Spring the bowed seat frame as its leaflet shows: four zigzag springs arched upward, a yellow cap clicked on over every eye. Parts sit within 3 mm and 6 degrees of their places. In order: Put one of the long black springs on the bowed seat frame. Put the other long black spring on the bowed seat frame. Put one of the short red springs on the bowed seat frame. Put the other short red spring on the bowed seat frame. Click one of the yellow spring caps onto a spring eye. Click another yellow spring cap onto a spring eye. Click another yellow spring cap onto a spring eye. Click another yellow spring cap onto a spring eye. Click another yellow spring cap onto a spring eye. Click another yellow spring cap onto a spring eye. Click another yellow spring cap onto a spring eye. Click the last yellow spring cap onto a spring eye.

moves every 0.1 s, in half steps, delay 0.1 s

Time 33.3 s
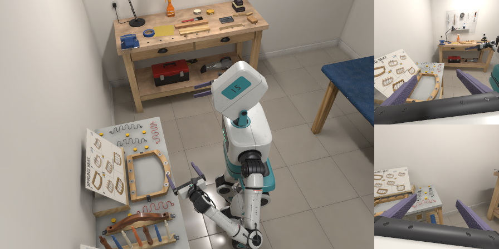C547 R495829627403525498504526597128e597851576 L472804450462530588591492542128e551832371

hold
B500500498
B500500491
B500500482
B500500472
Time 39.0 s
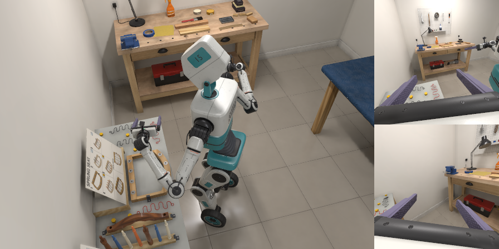C547 R515829695410525536542526587128e592851605 L424804541500530595600492503128e464832439

B523502577
B522502574
B521501571
B519501567
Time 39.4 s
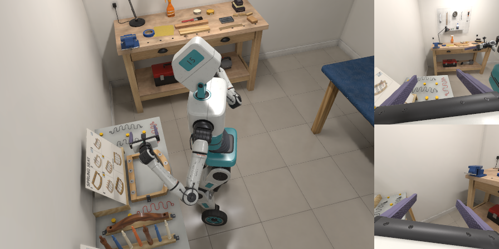C547 R471829689404525514521526594128e567851620 L419804518478530593596492526128e481832428

B518501562
L500500500 B516501556
B515501550
R503500501 B513501544
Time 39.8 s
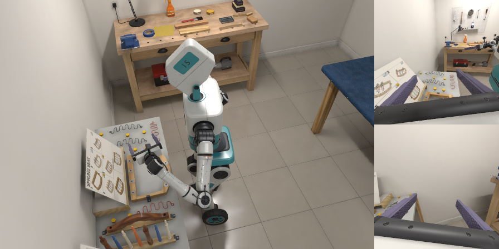C547 R438829678403525496503526597128e544851627 L418804500461530587590492543128e497832423

B511500537
B508500529
L499500503 B506500522
R503500501 B504500515
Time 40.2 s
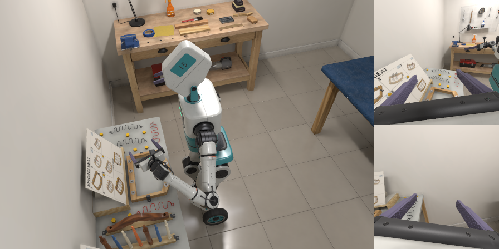C547 R421830668404525486493526596128e530851629 L419804489452530582585492552128e507832421

B502500507
R502500504 L501500502
hold
R500500500
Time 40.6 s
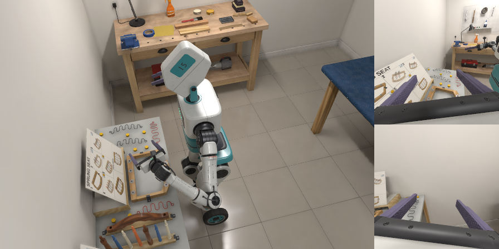C547 R418829667404525484491526596128e526851630 L420803488450530582584492554128e509832421

hold
hold
R493506490504492500460 L494516516496502500460
R484514479510484498460 L485532535491506500460
R473522469514478496460 L476548553487508501460
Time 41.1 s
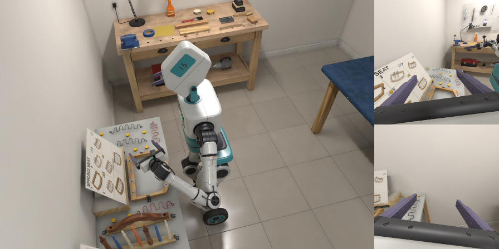C547 R417830665405525481487523596128e526851630 L419806490452532582585493553128e509832420

R468528459518472496500 L470562564485510500460
R467530456520468495460 L468568569482512499460
R467530456520468495460 L468568569480512500460
R468532458518468496460 L468568569481510502466e433524531
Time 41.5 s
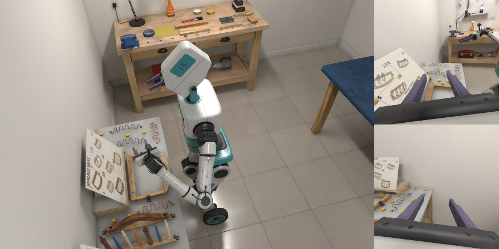C547 R411836658411531467470513594082e522851637 L413817502458540581588498547065e499832421

R469530457519468498470 L469568571483510501500e432528540
R469530457520468495500 L469568571482512499500e432524544
R468530458520468495500 L468570569480512500500
R468532459520468495500 L466570570480510500500
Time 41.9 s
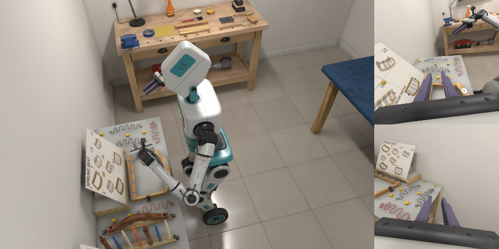C547 R404842648422539452447501585031e514849646 L406832518465551579592504539031e484837429

R471532460520470495500 L466568570483510501500
R471532460518470496500 L468568569483512501500
R471532460519468498500 L468568569480512500500
R469530461521468497500 L468568569480510500500
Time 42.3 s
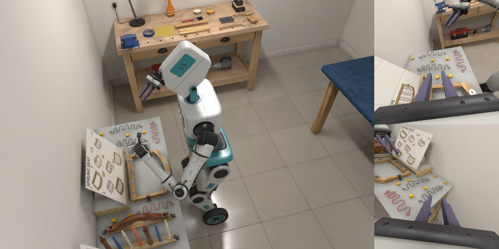C547 R396850638438551440426490567031e505845655 L399850535472562573596510528031e470840441

R469530461520468495500 L468568569483510501500
R471530460520468495500 L467568568483512501500
R470532463521470497500 L465568569482510499500
R470532463519470498500 L467566568483510501500
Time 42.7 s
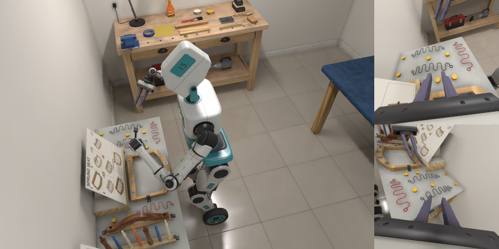C547 R389857629456562435412484544031e492839664 L392865551479572566598513517031e459840455

R470530463518470496500 L472562563486508502500
R470530463520468495500 L479550547490504502500
R471530465521468497500e422474502 L486536533496502500500
R471530465519470498500 L492520517
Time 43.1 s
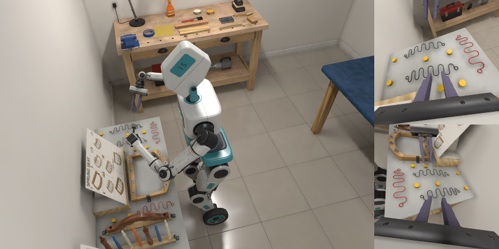C547 R383865621474573437403482519031e476831669 L386877563482578560598515511031e451839469

R469530466519470498500
R471532465519470498500
R472536462516472497500
R478538466513480499500
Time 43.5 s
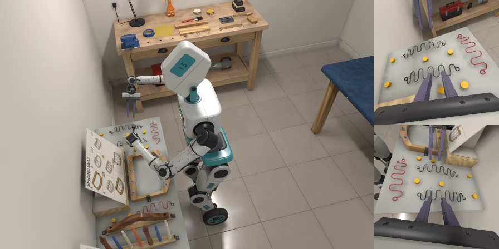C547 R376872614490582443402484493031e458829665 L386878564482578560598515511031e450839471

R488534473509488500500
R495520485
hold
hold
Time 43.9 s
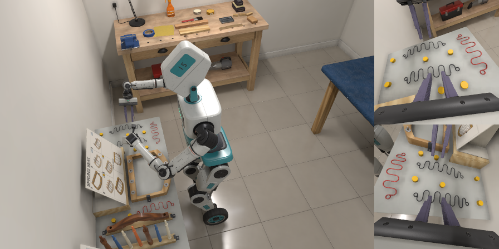C547 R374878609495585447402485485031e450831659 L386878564482578560598515511031e450839471

hold
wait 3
L496514511
L492528521499500503500
L490532526
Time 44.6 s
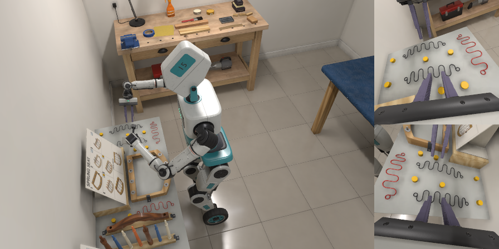C547 R374877609495585447402485485031e450831659 L385880565482578560598515511031e450839472

L491530524
L494528520
L494522516
L495512509
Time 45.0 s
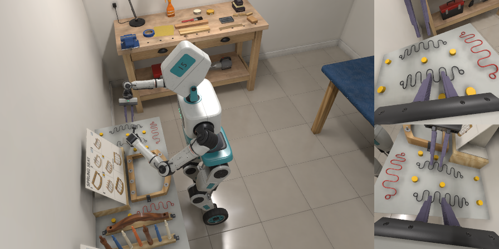C547 R374878609495585447402485485031e450831659 L384886570481578560598516510031e450840478

hold
hold
L500500500500500500483
Le504506505
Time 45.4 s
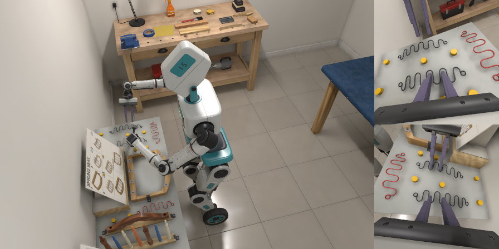C547 R374878609495585447402485485031e450831659 L383888571481578560598516511031e450840479

hold
hold
hold
hold
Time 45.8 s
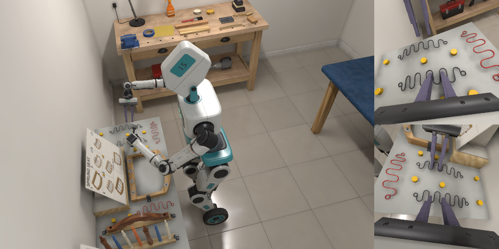C547 R374878609495585447402485485031e450831659 L383888571481578560598516510026e451841480

L502496499
L504478500
L510456502
L524436504
L539424509500498500500
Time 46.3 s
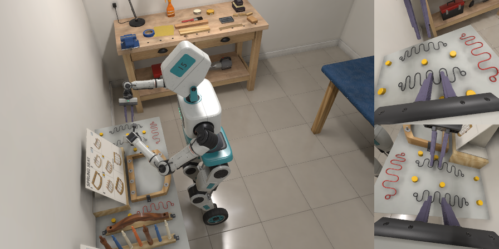C547 R374878609495585447402485485031e450831659 L384883571481578560598516511026e450840479

L551418510
L558422507501498497500
L561434483501498497500
L558450454500498500500e517508455
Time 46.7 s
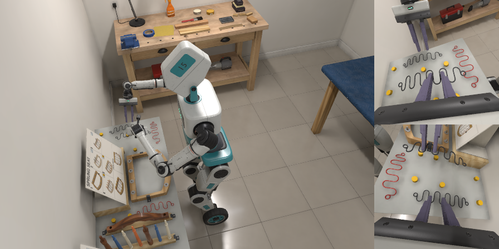C547 R374878609495585447402485485031e450831659 L395866573480578559598516513026e449838474

L549478429
L537502413499498498500
L532514406
L531516405501498497500
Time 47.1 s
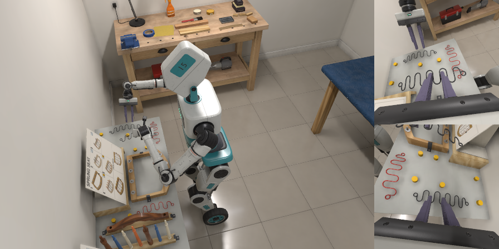C547 R374878609495585447402485485031e450831659 L405860559478578559598516515026e455840461

L531516405
L531514405
L531514405500498500500
L531516405
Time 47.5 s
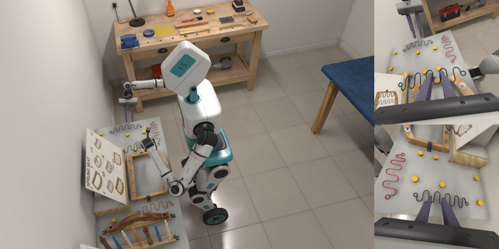C547 R374877609495585447402485485031e450831659 L411863541478578559598515516026e468840443

L531516405499498498500e580482435
L531514405499498498500
L531514405
L530514407500498500500
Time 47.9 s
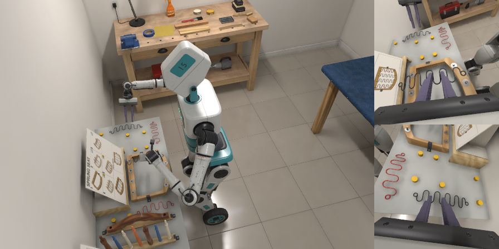C547 R374877609495585447402485485031e450831659 L419866517477578559597515518026e486836427

L527518415
L523524426498498501500
L514532450
L508534474499498498500
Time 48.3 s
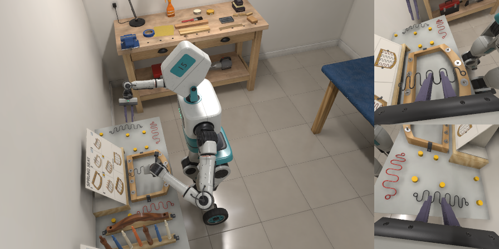C547 R374877609495585447402485485031e450831659 L425870498476578558597516519026e503825417

L502522490
hold
hold
hold
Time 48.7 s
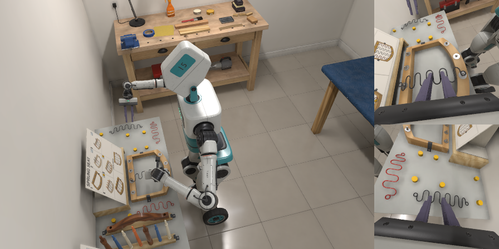C547 R374878609495585447402485485031e450831659 L426875495476578558597515520026e506824416

hold
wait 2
R498516490 L502502499498500501500
R495532480 L502504499
R496538477 L502506499
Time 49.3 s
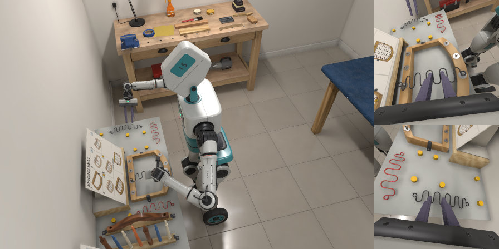C547 R373880607495585447402485485031e450832658 L426875495476578557597516520026e506824416

R497536479 L500508500
R498532481 L500510500
R500526485500500500483 L500512500
R500514491 L500512500
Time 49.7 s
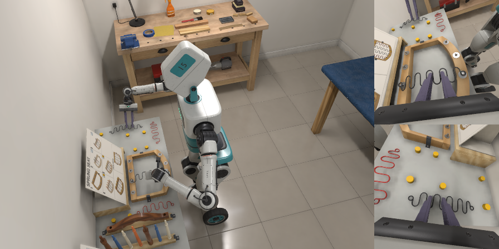C547 R373887603495585447402485485031e449835655 L426877495476578557597515520026e506825416

L500512500
L500512500
L500510500
hold
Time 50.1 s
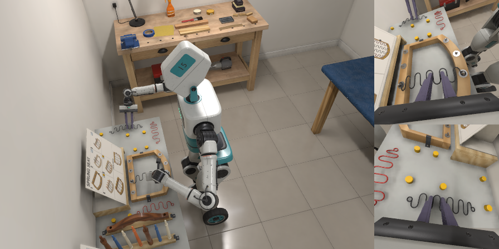C547 R373888602495585447402485485026e449836654 L426879495476578557597516520026e506825417

hold
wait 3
L500502500498500501510
L500502500498500501505
hold
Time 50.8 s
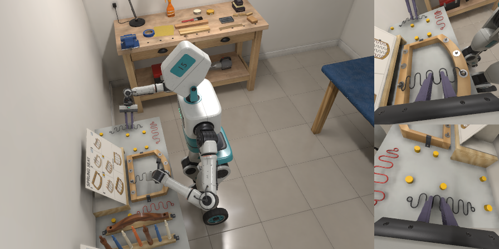C547 R373888602495585447402485485026e449836654 L426880495475579557597516520026e507826417

hold
hold
hold
R503490497 L504490494
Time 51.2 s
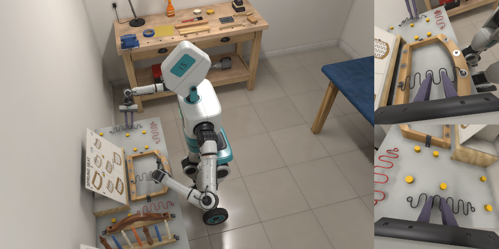C547 R373888602495585447402485485026e449836654 L426880495475579557597516520031e507826417

R508468490 L510474482
R527456472e510498508 L514466467495498498504
R551458448e522506510 L515466456488496497500
R568468432499498498500 L515476451479496497500
